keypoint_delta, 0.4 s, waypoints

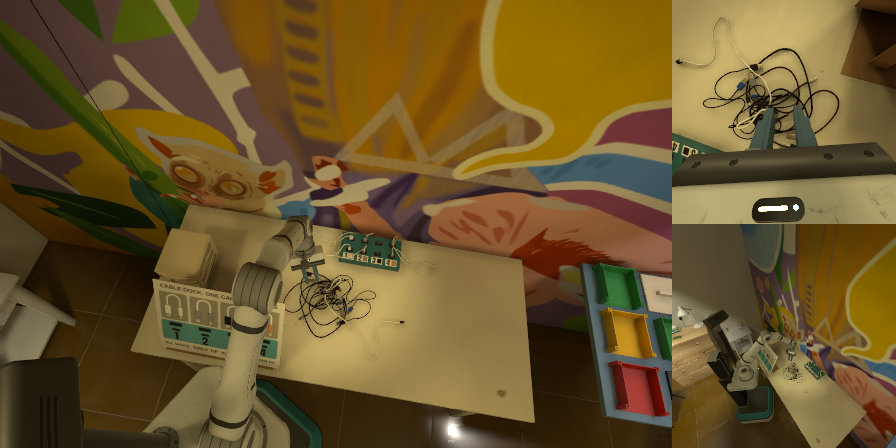R -8 1275 493, 19 89 -41, -97 10 -21, 22. Base. Camera 2194, 5 87 49, 100 -6 0

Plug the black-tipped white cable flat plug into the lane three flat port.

R415533545564475539577483496 B500500500
